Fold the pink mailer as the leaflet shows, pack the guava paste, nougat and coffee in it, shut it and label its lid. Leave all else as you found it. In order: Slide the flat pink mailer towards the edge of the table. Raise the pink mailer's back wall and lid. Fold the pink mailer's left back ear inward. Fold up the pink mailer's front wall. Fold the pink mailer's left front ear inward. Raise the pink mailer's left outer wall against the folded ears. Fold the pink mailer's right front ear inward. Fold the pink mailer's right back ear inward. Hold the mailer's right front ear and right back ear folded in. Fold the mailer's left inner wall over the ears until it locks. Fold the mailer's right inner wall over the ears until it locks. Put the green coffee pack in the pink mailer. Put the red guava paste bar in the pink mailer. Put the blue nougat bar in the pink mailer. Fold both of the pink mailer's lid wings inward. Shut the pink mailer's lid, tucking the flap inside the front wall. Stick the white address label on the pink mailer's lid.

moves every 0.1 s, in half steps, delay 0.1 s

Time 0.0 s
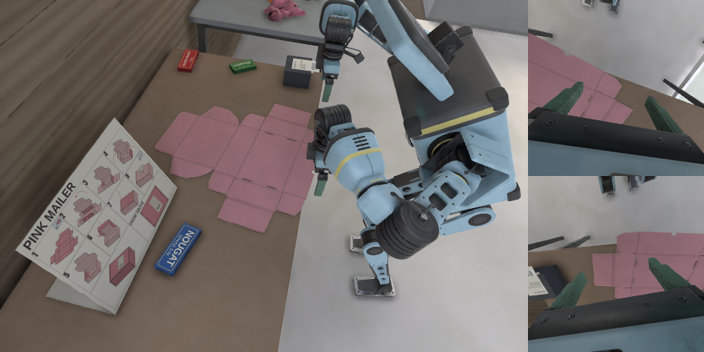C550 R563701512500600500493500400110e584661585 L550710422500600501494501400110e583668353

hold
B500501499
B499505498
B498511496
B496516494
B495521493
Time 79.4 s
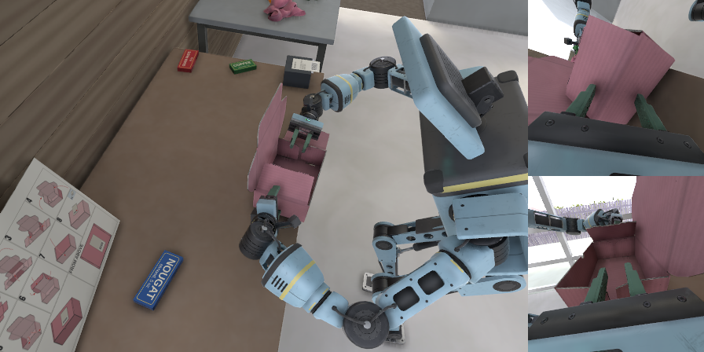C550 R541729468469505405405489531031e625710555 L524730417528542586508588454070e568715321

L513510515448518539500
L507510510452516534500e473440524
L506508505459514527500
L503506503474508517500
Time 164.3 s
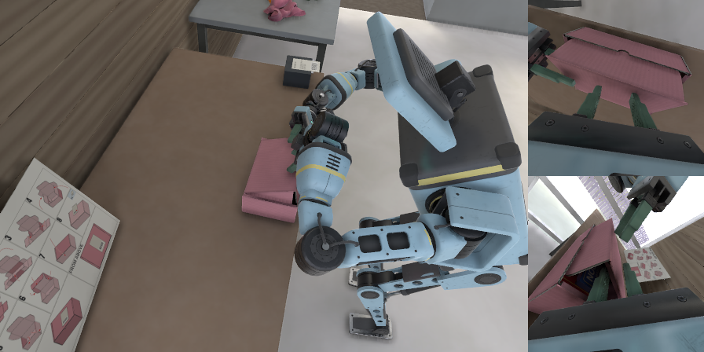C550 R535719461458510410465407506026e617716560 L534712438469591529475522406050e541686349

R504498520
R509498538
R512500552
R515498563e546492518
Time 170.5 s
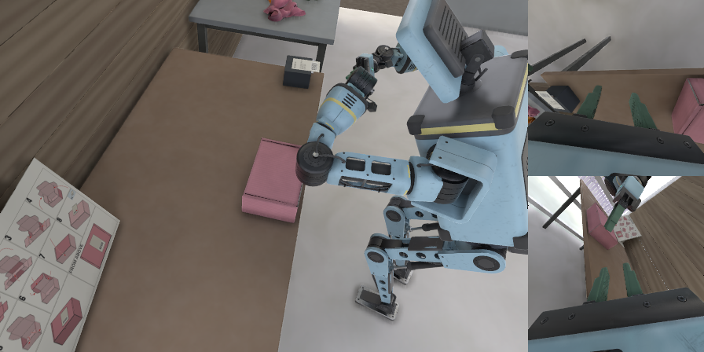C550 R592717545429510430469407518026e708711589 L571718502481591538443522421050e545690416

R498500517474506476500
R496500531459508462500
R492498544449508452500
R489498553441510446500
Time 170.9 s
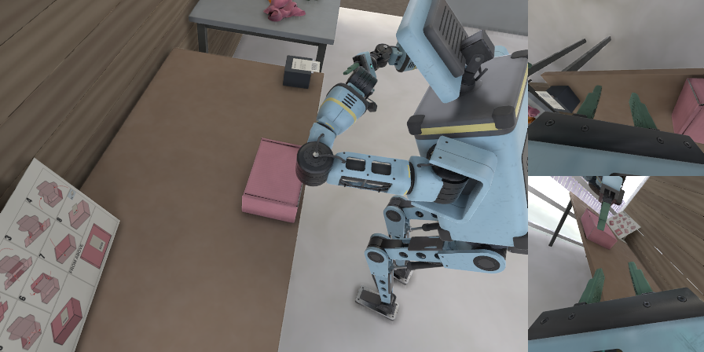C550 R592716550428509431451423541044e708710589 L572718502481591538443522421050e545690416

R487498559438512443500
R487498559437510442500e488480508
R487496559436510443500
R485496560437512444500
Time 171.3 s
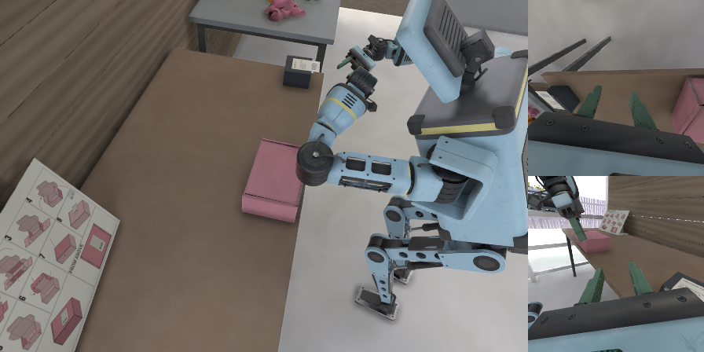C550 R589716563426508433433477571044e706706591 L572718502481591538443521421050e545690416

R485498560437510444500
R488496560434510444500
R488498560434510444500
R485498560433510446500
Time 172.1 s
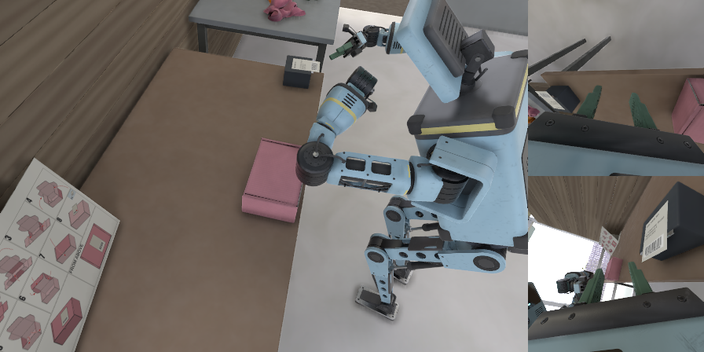C550 R584714590422506438475588540044e697701593 L572718502481591538443521421050e545690416

R490498540448508460500
R494498527459506470500
R498500514475504483500
R497500506491502492500
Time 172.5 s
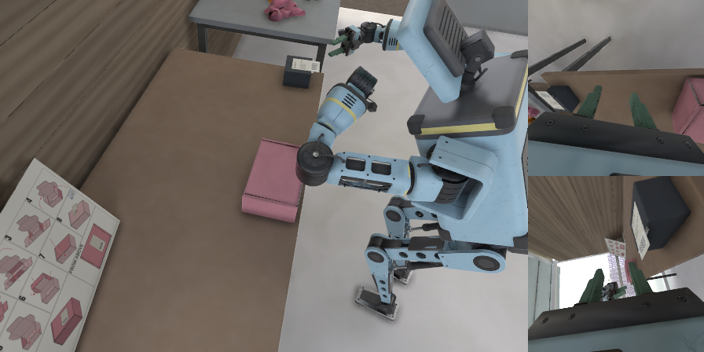C550 R582714598420505440502600505044e692700593 L572718502481591538443521421050e545690416

hold
R500500500500500500500
hold
hold
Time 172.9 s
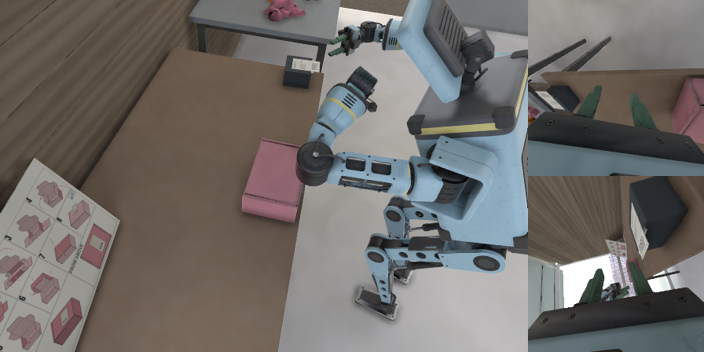C550 R582714598420505440504600503044e692700593 L572718502481591538443522421050e545690416

hold
hold
R501500499
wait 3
R499508499
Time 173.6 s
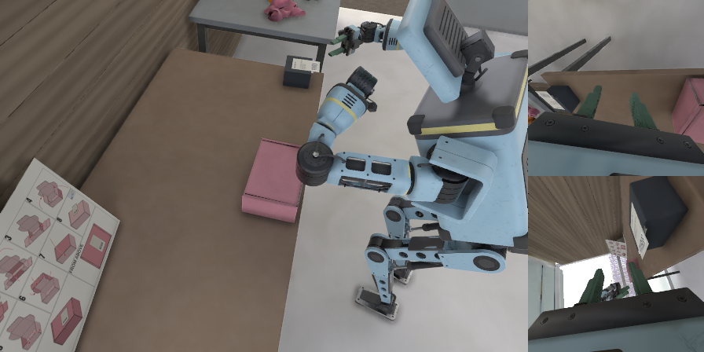C550 R582714598420505440504600503044e692700593 L572718502481591538443522421050e545690416

R494518497
R488536495
R486552492
R483560492
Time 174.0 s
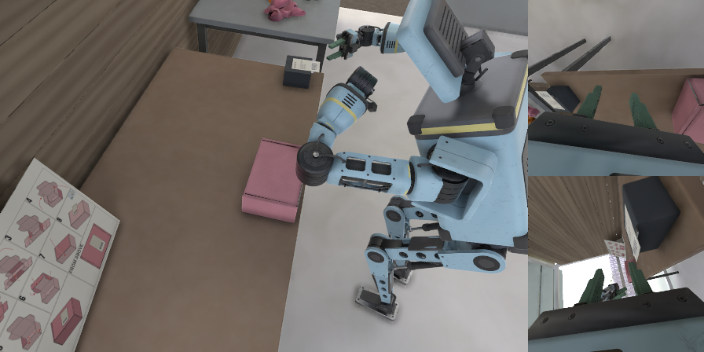C550 R580720597420505440504600503044e690702593 L572718502481591538443522421050e545690416

R480554489500500500482
R474538487
R470522486
R471508487
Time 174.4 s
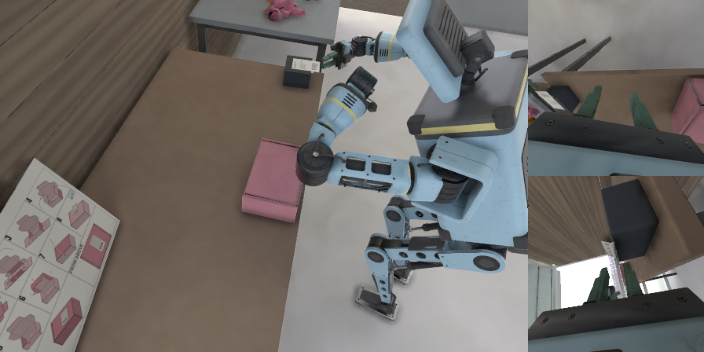C550 R575730594420505440504600503026e685707591 L572718502481591538443521421050e545690416

R475502488e480496498
R486500492
R493500496
hold
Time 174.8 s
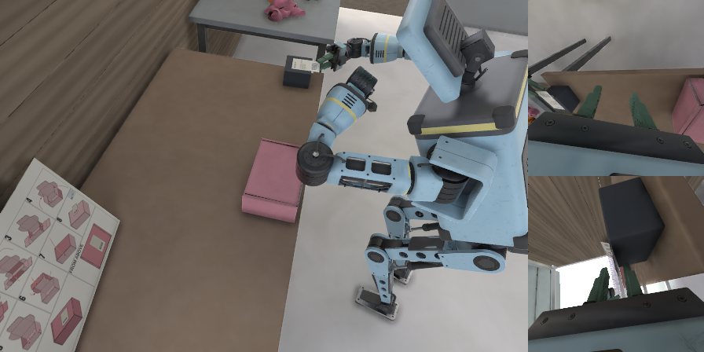C550 R571730592420505440504600503026e680708590 L572718502481591538443522421050e545690416

R500500500
R501500501500500500474
hold
R500500500
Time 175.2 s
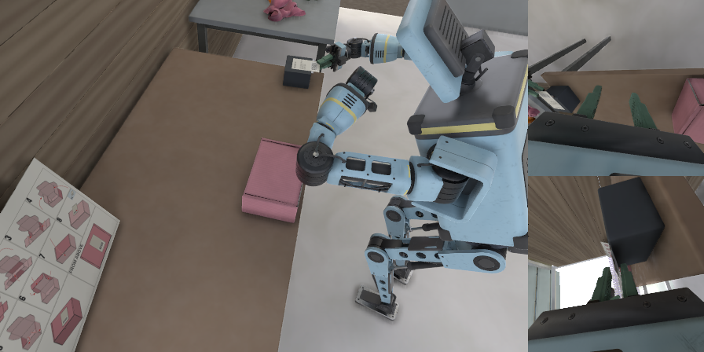C550 R571731592420505440504600503010e680708590 L572718502481591538443522421050e545690416

hold
hold
hold
R500498500 L495500493501496499460
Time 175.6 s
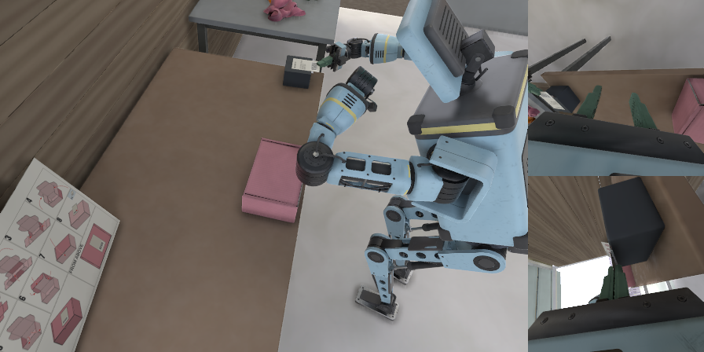C550 R571730592420505440504600503000e680708590 L572718502481591538443522421050e545690416

R500492500 L488498483503490494460
R500476500 L473498464504478487460
R500462497 L458498445506466481470
R498446493 L446496428510456477500
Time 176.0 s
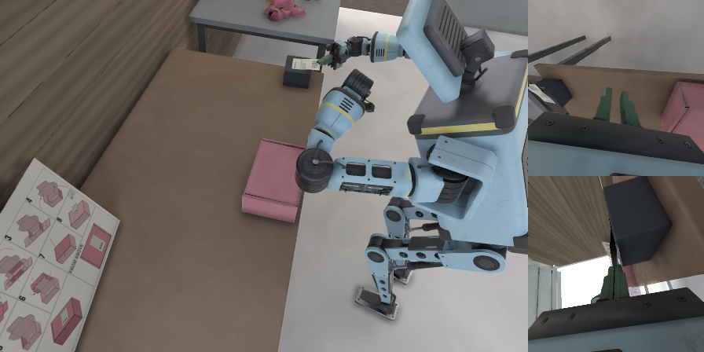C550 R571727592420505440504600503000e681707591 L567718496483591538455527415008e544691411

R498440485 L439496419510450474500
R491444459 L436496416509446470500
R485454437501500499500 L436494416510444468500
R480466416 L434494415510442468500
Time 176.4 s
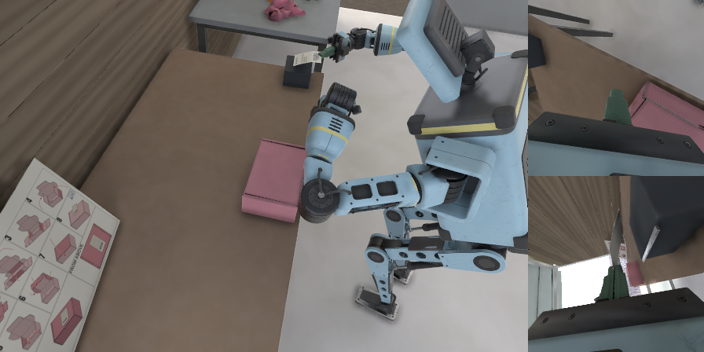C550 R569715586420505440504600503000e684702592 L554717478487591539497539408000e545694388

R479476405501502499500 L434496415507440469500
R478478398e497484503 L436496416506440467500
R478478398501502499500 L436496416506440467500e535486424
R478480398 L436496416506440467500e536484432
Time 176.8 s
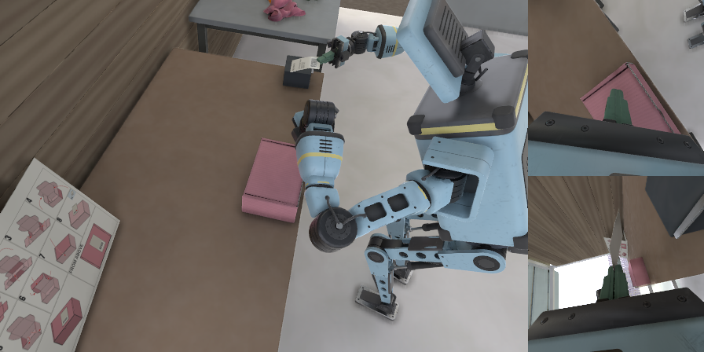C550 R564709564420507441505600504000e685699593 L539716459492591540548539421000e552694368

R476478399500502497500 L436494416506442467500e535486442
R476480399500502497500 L436496416503442467500e532488451
R476478396501502499500 L434496415503444467500
R478480398 L434496415502446469500
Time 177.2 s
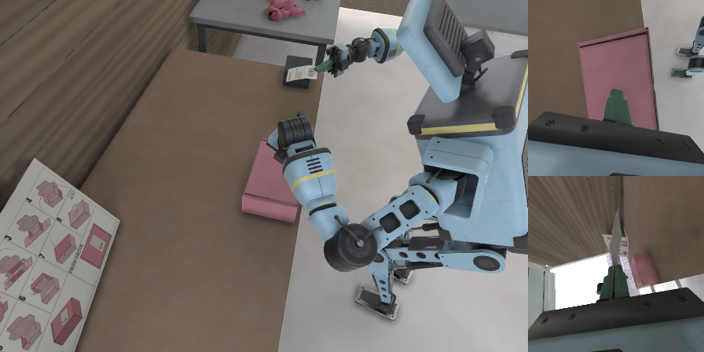C550 R559704542419509442507600505000e679695593 L525715441497591541585524453000e560691354

R476478399501502499500 L437496417500448470500
R476480399 L446496431500456476500
R476480399501502499500 L457496444501466482500
R476486399503502497500 L472498466500478489500
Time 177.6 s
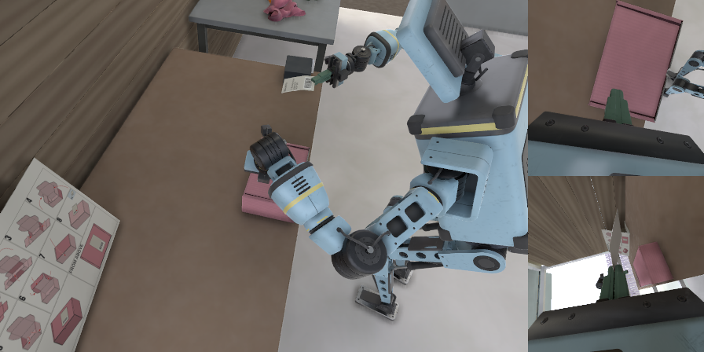C550 R553700519418509443508600505000e666688590 L512714424501591542599504487000e563690349

R478494398 L487500485498490496500
R478508400500502497500 L496500496499496499500
R479518402500502497500
R479524399501502499500
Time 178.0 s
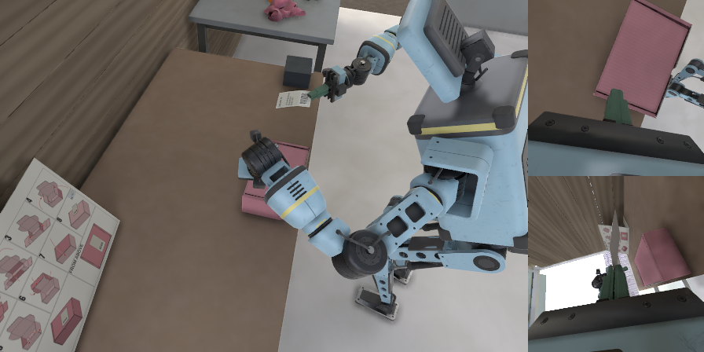C550 R548699496417512445510599506000e649681582 L509714420502591542600500495000e564689349

R479530399e423506436
R479530399501502499500e427508432
R481528400e431514425
R481528400501502499500
